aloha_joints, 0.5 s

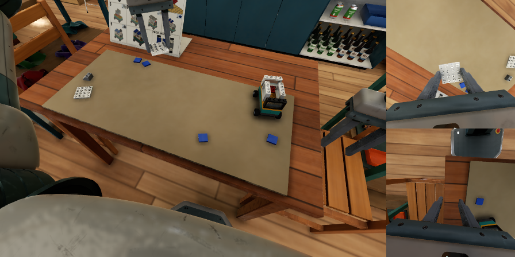R joints 106 64 -98 136 -81 89 -98, 424 -302 115, 0 0 -100, 19 98 0, 50. L joints 107 45 -98 91 101 -94 -98, 647 299 174, 0 0 -100, -59 80 0, 63. Torso joints 553. Base. Camera 122 19 514, 52 15 -84, 27 -96 0
[1.859, 0.777, -1.708, 1.585, 1.770, -1.633, -1.705, 0.49, 1.843, 1.116, -1.705, 2.365, -1.411, 1.561, -1.712, 0.39, 0.553, 0.000, 0.000, 0.000]

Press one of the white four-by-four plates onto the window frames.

[1.846, 0.468, -1.666, 1.541, 1.814, -1.604, -1.652, 0.41, 1.844, 1.116, -1.706, 2.365, -1.411, 1.562, -1.710, 0.39, 0.553, 0.000, 0.000, 0.000]
